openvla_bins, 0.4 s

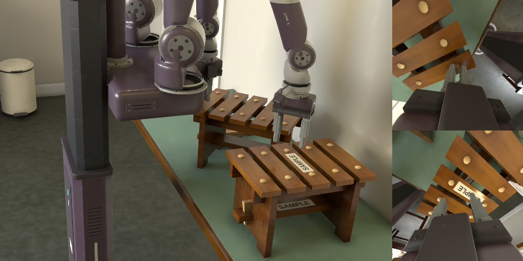R 238 21 1386, -4 91 42, 91 21 -36, 56. L 21 -102 1682, -7 91 41, -87 15 -47, 14. Base. Camera 842, 5 -91 -42

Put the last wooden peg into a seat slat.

128 128 128 128 128 128 153 127 135 131 128 128 128 0 128 128 128
